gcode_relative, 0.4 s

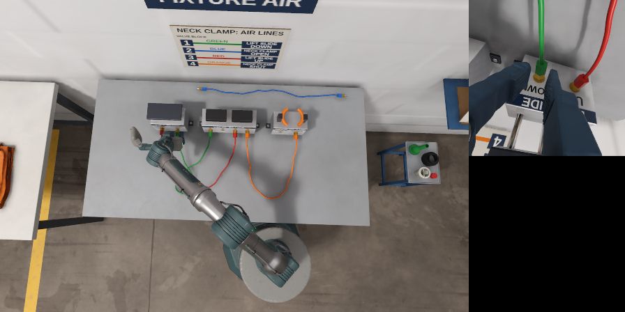R 704 249 81, 47 -18 -87, 36 93 0, 24. Base. Camera 332 99 1310, 16 -6 -99, -33 -95 0

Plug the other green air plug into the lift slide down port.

G91 G1 X9.6 Y-3.0 Z-20.7 A-0.1 B0.1 C0.5 S24.0
